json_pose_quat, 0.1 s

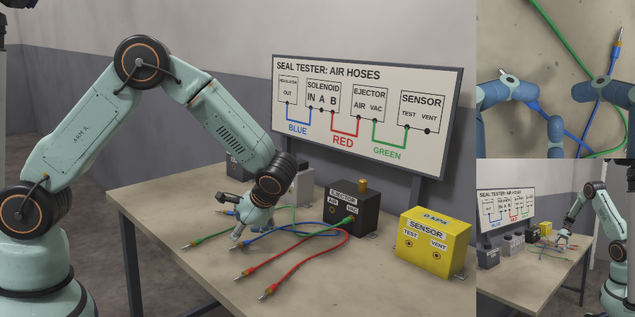R 404 -145 894, 11 59 -80, 92 26 31, 36, tips 0 -26 133, 22 13 133, -23 13 132. Base. Camera -160 -843 1388, 59 75 -32, 79 -62 0
{"arm": {"position": [0.404, -0.145, 0.894], "rotation": [0.130, -0.538, -0.782, -0.286], "gripper": 0.036, "thumb": [0.000, -0.026, 0.133], "index": [0.022, 0.013, 0.133], "middle": [-0.023, 0.013, 0.132]}, "base": [0.000, 0.000, 0.000]}

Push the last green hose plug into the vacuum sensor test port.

{"arm": {"position": [0.411, -0.140, 0.900], "rotation": [0.105, -0.594, -0.735, -0.308], "gripper": 0.044, "thumb": [0.000, -0.030, 0.133], "index": [0.025, 0.014, 0.133], "middle": [-0.026, 0.015, 0.132]}}
